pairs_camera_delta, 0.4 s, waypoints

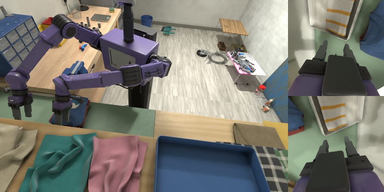R -631 111 777, -10 96 27, -6 27 -96, 54. L -423 137 772, -17 95 27, 6 -27 96, 55. Base. Camera 1686, 6 -65 -76

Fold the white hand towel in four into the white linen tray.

R: position x=+22 y=-60 z=-4 rotation rx=+1.5 ry=+1.6 rz=+0.8 grip=+19 | L: position x=+38 y=-54 z=-8 rotation rx=+1.2 ry=+2.9 rz=-1.0 grip=+19 | base forward=+0 left=+0 turn_left=+0.0
